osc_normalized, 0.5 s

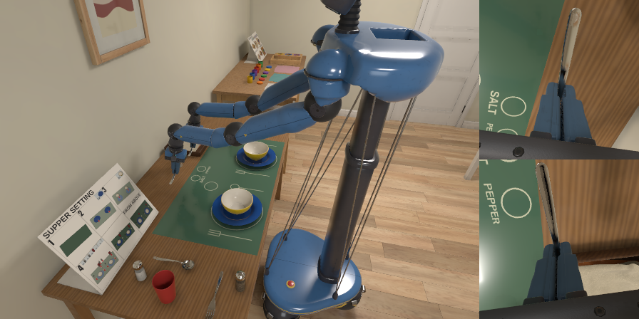R 727 -179 888, 14 2 -99, 98 14 14, 6. L 718 71 886, 14 2 -99, 98 13 14, 7. Base. Camera 126 1085 1719, 21 -80 -56, -97 -25 -1

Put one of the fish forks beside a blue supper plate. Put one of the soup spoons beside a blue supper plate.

[-0.454, -0.127, 0.009, -0.024, 0.036, 0.469, 1.00, -0.320, 0.306, -0.032, -0.008, 0.011, 0.385, 0.99, 0.000, 0.000, 0.000]
